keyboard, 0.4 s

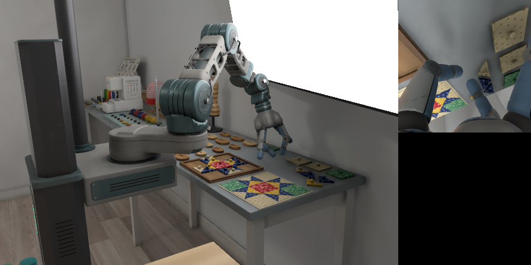R 276 398 1259, 27 94 -22, 75 -35 -57, 16, tips 0 -18 157, 124 0 138, 0 18 157, -124 0 138. Base. Camera 465, -1 24 97, 100 3 0

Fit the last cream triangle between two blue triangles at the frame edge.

> d64 s34 k4 q12 l7 x1
